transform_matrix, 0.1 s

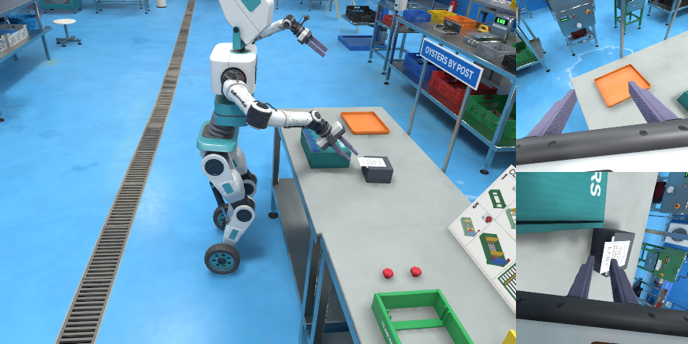R 593 -339 105, 75 1 -66, 66 1 75, 30. L 517 377 373, 80 -17 -57, -21 -98 0, 100. Base. Camera 206 -1927 972, -2 85 -52, 100 3 2
right matrix: -0.015 0.662 0.749 0.593 1.000 0.012 0.010 -0.339 -0.002 0.749 -0.662 0.105; gripper: 0.030
left matrix: 0.561 -0.210 0.801 0.517 -0.120 -0.978 -0.172 0.377 0.819 0.000 -0.574 0.373; gripper: 0.100
base: 0.000 0.000 0.000

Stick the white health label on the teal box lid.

right matrix: -0.015 0.662 0.749 0.597 1.000 0.012 0.010 -0.340 -0.002 0.749 -0.662 0.100
left matrix: 0.562 -0.209 0.800 0.517 -0.120 -0.978 -0.171 0.377 0.819 0.000 -0.574 0.372
